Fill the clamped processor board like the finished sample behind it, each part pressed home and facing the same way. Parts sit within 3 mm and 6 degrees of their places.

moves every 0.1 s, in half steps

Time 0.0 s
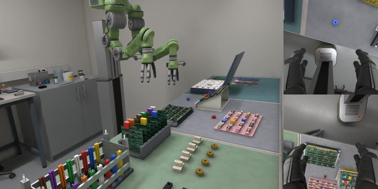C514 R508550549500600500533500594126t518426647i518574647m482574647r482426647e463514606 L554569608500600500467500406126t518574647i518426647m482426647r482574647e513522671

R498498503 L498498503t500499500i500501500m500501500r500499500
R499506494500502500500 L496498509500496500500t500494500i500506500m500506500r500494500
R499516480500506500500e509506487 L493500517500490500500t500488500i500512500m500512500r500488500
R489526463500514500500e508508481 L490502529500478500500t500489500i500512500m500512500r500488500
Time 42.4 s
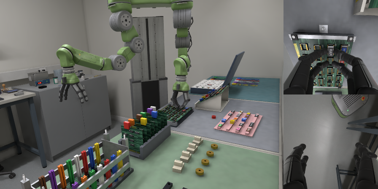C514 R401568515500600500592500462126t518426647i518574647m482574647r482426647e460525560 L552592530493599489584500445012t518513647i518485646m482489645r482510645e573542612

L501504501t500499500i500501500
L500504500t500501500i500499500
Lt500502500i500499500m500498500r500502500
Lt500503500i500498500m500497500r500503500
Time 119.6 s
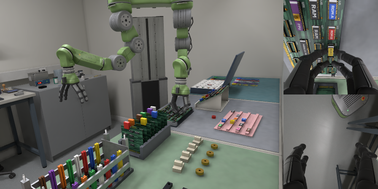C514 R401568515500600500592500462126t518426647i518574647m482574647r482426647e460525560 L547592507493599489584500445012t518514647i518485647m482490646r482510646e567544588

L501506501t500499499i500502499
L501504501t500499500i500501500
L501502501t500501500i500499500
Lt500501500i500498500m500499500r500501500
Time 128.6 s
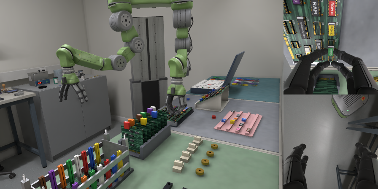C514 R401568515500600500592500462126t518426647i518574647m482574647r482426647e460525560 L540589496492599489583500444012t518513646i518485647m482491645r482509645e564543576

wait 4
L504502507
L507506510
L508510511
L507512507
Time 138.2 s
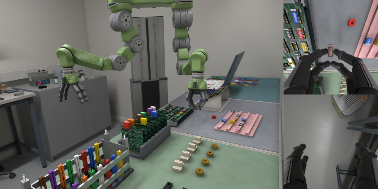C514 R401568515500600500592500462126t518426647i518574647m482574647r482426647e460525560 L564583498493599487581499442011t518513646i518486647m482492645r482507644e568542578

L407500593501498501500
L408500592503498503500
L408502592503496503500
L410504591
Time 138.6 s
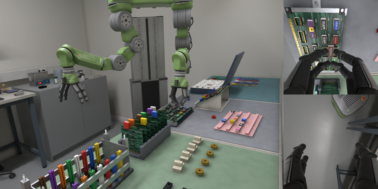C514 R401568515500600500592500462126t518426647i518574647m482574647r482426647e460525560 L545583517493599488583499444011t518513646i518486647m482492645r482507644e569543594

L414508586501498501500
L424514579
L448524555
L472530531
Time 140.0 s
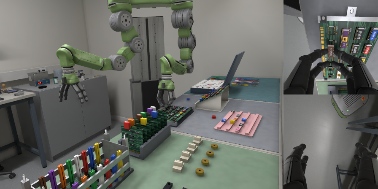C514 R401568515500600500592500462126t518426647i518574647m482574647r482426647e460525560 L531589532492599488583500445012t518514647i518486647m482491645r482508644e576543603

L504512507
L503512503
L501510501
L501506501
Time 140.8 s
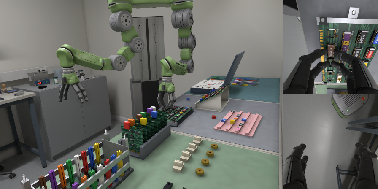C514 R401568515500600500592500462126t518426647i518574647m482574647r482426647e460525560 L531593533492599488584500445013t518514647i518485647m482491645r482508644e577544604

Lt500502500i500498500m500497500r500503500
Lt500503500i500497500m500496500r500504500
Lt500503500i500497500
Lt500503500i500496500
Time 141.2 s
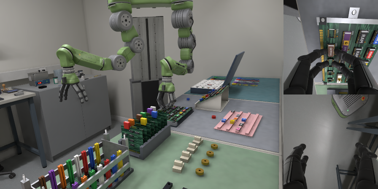C514 R401568515500600500592500462126t518426647i518574647m482574647r482426647e460525560 L531593533492599488584500445017t518517646i518483646m482488645r482512644e577544604

L501500501t500503500
L501492501
L501484501t500498500i500501500m500499502r500502502
L501482501t500496500i500504500m500501502r500500502
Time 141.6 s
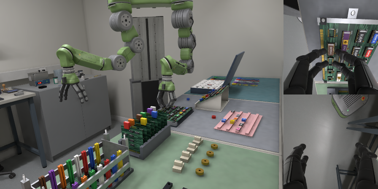C514 R401568515500600500592500462126t518426647i518574647m482574647r482426647e460525560 L531591533492599488584500445020t518518646i518482646m482486646r482513645e577544604

L500484500t500496500r500499502
L499488499t500496500i500504500m500504500r500497500
Lt500496500i500504500m500505500r500496500
L500500500t500496500i500504500m500505500r500495500
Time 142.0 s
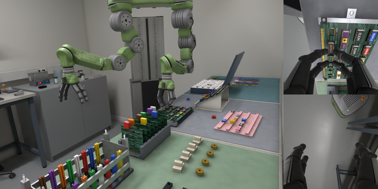C514 R401568515500600500592500462126t518426647i518574647m482574647r482426647e460525560 L531589532492599488584500445010t518512646i518486646m482490647r482511646e576543603

L500504500t500496500i500504500m500505500
L500506500t500496500i500504500m500505500r500495500
L501510501t500496500i500504500r500495500
L503512503t500496500i500504500r500496500
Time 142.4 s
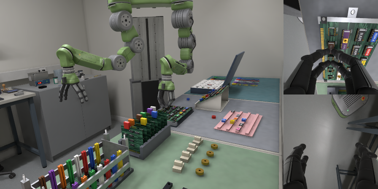C514 R401568515500600500592500462126t518426647i518574647m482574647r482426647e460525560 L531591532492599488584500445001t518508646i518491646m482494647r482507647e576544603

L503512503t500496500i500504500
L501514504t501500500i500501500m500504499r500497499
L501520504t500496498i500506497m500509496r500492496
L504526504i500507497r500491496
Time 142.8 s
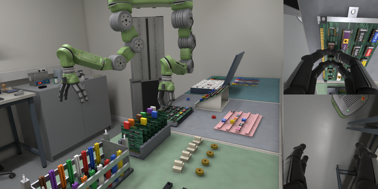C514 R401568516500600500592500462126t518426647i518574647m482574647r482426647e460525560 L531591532492599488584500445000t518507646i518491646m482494647r482506647e576544603

L504530504
hold
hold
L504514504
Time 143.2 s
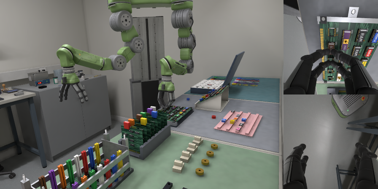C514 R401568516500600500592500462126t518426647i518574647m482574647r482426647e460525560 L531591532493599488584500445000t518507646i518491645m482494647r482506647e576544603

L506496503i500507498
L517472494500498500500t501500499i500503499m500503497r500497497
L534452483499492501500t501506500i500496500m500494499r500506499
L558456465503478503500t500512501i500490501m500488500r500511500
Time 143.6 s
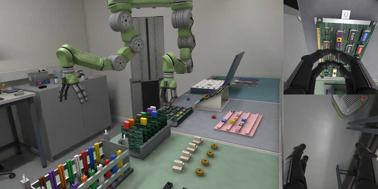C514 R401568515500600500592500462126t518426647i518574647m482574647r482426647e460525560 L536585530493599488586500449003t519510646i518490646m482492646r482508646e575543603

L581474448506460503500t500511501r500511500
L593490438510438501500
L598498436511420500500r500504500
L600502439513408499500
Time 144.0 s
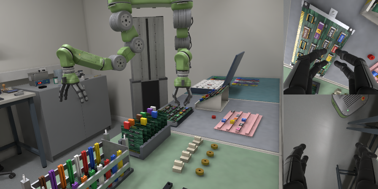C514 R401568515500600500592500462126t518426647i518574647m482574647r482426647e460525560 L555583517495600493600504494020t519519646i518482647m482482647r482518646e569543596

L605502443511400497500
L607502452511398494500
L609500459510396493500
L609498467508396492500
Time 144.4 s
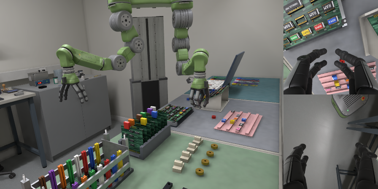C514 R401568515500600500592500462126t518426647i518574647m482574647r482426647e460525560 L577584507500600500578500563021t519519646i518482647m482482647r482518646e568543582

L609500473507396490500
L607500480506396489500
L606498484504398487500
L603496490504398484500
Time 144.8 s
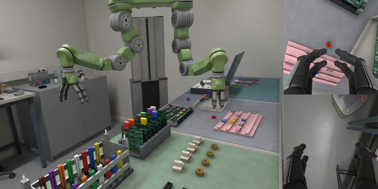C514 R401568515500600500592500462126t518426647i518574647m482574647r482426647e460525560 L600584503505600507514492599021t519519646i518482647m482482647r482518646e573542571

L602496494503398483500
L598498496500398480500
L592502496500404480500
L576516494499416482500
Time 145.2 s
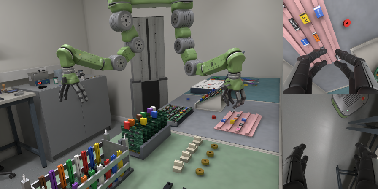C514 R401568515500600500592500462126t518426647i518574647m482574647r482426647e460525560 L620584502510598514445494583021t519519646i518482647m482482647r482518646e581541562

L557532497499432484500
L530536499497452489500
L510530501497472492500
L500516503497488494500
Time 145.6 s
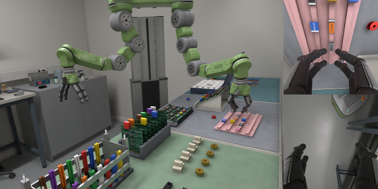C514 R401568515500600500592500462126t518426647i518574647m482574647r482426647e460525560 L626591502512598517422499562021t519519646i518482647m482482647r482518646e584541559

L497504503
L497500503500500500500
hold
hold
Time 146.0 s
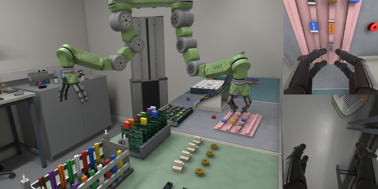C514 R401568515500600500592500462126t518426647i518574647m482574647r482426647e460525560 L626591502513598517421500562021t519519646i518482647m482482647r482518646e583541559

hold
hold
hold
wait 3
L500512503
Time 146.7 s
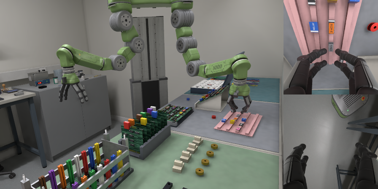C514 R401568515500600500592500462126t518426647i518574647m482574647r482426647e460525560 L626591502513598517421500562021t519519646i518482647m482482647r482518646e583541560

L500524503499498499500
L500526503
L499520501
L499514501
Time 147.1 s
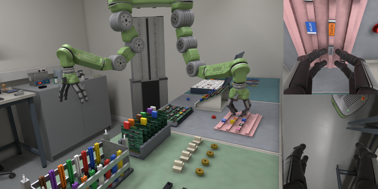C514 R401568515500600500592500462126t518426647i518574647m482574647r482426647e460525560 L625596502513598517421500561021t519519646i518482647m482482647r482518646e583542560

L499508501t500498500i500503499m500504499r500498500
L500504503t500496500i500505500m500505499r500496500
hold
Lt500496500m500502500r500496500
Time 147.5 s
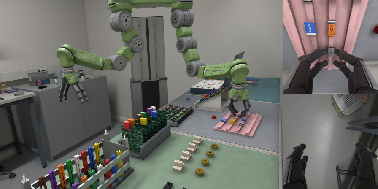C514 R401568515500600500592500462126t518426647i518574647m482574647r482426647e460525560 L625597502513598516421501561014t518516646i518485646m482486646r482515646e583542560

Li500503499m500504499r500496499
Lt500496499i500506498m500506498r500494498
L500502503
L500492503t500496499i500507498m500505499r500496499
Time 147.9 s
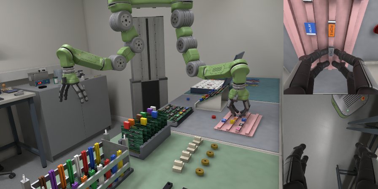C514 R401568515500600500592500462126t518426647i518574647m482574647r482426647e460525560 L625597502513598516421500561012t518515646i518486646m482491645r482510645e583542560

L500478503m500503499
L500456503501504501500i500506498m500501500r500499500
L494442503500512503500i500504498r500501500
L470444507500526506500m500499500
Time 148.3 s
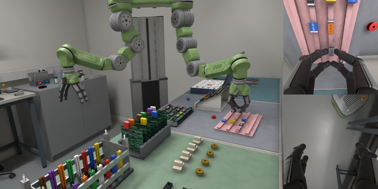C514 R401568515500600500592500462126t518426647i518574647m482574647r482426647e460525560 L625589502513598516423500564012t518515647i518487646m482493644r482508645e583541560

L445454510501544510500
L426474511501566516500
L418490509500582517500
L414500507499594518500i500506499m500501500r500499500
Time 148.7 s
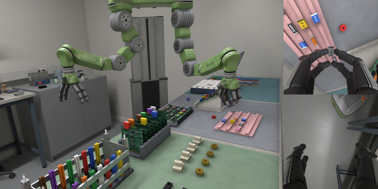C514 R401568515500600500592500462126t518426647i518574647m482574647r482426647e460525560 L613583503510599512451495587012t518515647i518487646m482492644r482509645e577542566

L412502506497600517500t500495498i500507498m500502499r500498499
L412504506496602516500
L409502506494600514500m500502500r500498500
L407500506493600513500
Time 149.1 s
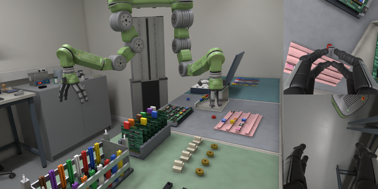C514 R401568515500600500592500462126t518426647i518574647m482574647r482426647e460525560 L592584504504600503530496595011t518514646i518487646m482493644r482508644e572544574

L402500507493600510500
L400500510490602507500
L398498511487600507500
L398498514486600506500
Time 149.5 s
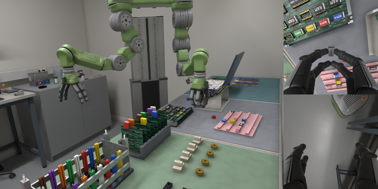C514 R401568515500600500592500462126t518426647i518574647m482574647r482426647e460525560 L571584505498600495586504551011t518514646i518487646m482494645r482508645e568544582

L398498517484600501500t500496499i500506499m500500499r500500499
L398500520483600500500m500499500
L400502521482596499500i500505498
L415508520483582497500t500497499i500505498r500501501
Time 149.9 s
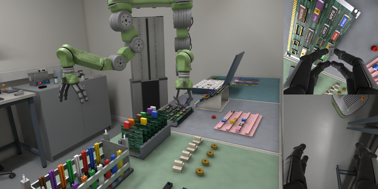C514 R401568515500600500592500462126t518426647i518574647m482574647r482426647e460525560 L549584508492599487598505481012t518514647i518487647m482493645r482508644e568545589

L434516518486568497500i500504498m500499501
L459522513490546499500
L480522509494528500500
L496514504497512500500t500498499i500503499m500499500r500501500
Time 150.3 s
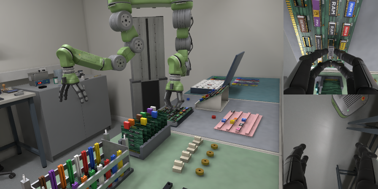C514 R401568515500600500592500462126t518426647i518574647m482574647r482426647e460525560 L538588511489598483584500446012t518514647i518486647m482492645r482509645e569546592

hold
L501500501499500501500m500499500r500502500
Lt500497499i500504499m500501500r500499500
L501498501t500496498i500506498m500502499r500498499
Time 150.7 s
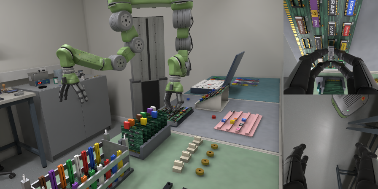C514 R401568515500600500592500462126t518426647i518574647m482574647r482426647e460525560 L538588511488598482583500445012t518515647i518486647m482491645r482510645e569546593

hold
hold
Lt500496499
hold
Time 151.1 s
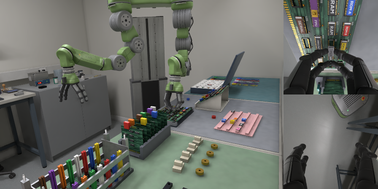C514 R401568515500600500592500462126t518426647i518574647m482574647r482426647e460525560 L538588511488598482583500445012t518514646i518486647m482493645r482509645e569546593

hold
hold
hold
hold
L504504507
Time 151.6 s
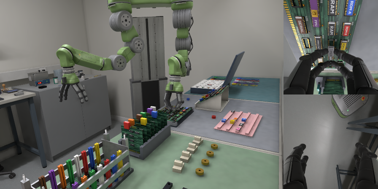C514 R401568515500600500592500462126t518426647i518574647m482574647r482426647e460525560 L538588511488598482583500445012t518514646i518486647m482493645r482509645e569546593

L507508510501502501500
L507510510
L506512508
L503512506
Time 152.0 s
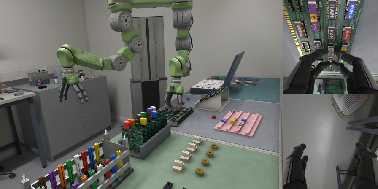C514 R401568515500600500592500462126t518426647i518574647m482574647r482426647e460525560 L539591513488598483583501444012t518514646i518486647m482493645r482509645e569546595

L503510503
L501506501
L501504501t500497499i500505498
L500504500t500499500i500502500
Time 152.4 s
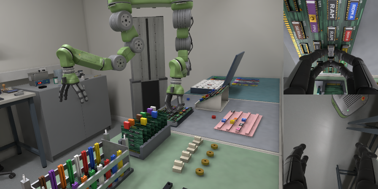C514 R401568515500600500592500462126t518426647i518574647m482574647r482426647e460525560 L539592513488598483583501444012t518514647i518486647m482493645r482509645e569546595

Lt500501500i500499500m500499500r500501500
L501502501i500498500m500498500r500502500
Lt500502500i500497500m500497500r500503500
Lt500503500i500497500m500497500r500503500
Lt500504500i500497500m500497500r500503500
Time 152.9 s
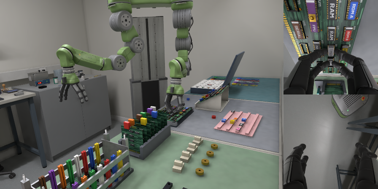C514 R401568515500600500592500462126t518426647i518574647m482574647r482426647e460525560 L539592512488598483583501444015t518516646i518485646m482490644r482511645e569546595

Lt500504500i500496500
hold
Lt500503501
Li500497501
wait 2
